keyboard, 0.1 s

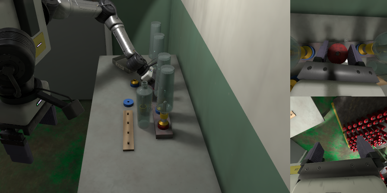R -207 375 381, 0 100 0, -15 0 -99, 94. L 86 792 1212, 72 69 -9, -12 0 -99, 54. Base. Camera 915, 1 59 81, 100 -2 0

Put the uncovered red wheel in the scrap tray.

L> a19 r1 w10 x10
